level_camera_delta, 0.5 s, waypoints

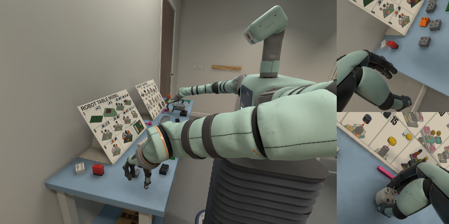R 42 449 1325, -1 100 0, -90 -1 43, 27, tips 13 19 104, 17 58 105, 3 58 105. L -71 348 366, 0 100 1, 80 1 -60, 46, tips 13 -9 104, 18 -68 105, 3 -68 105. Base. Camera 483, 2 33 94, 100 -5 0

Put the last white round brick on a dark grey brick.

R499446428500476499485t500503500i500498499m500499500 L500500500500501500501t500501500i500500500m500500500 B500500500
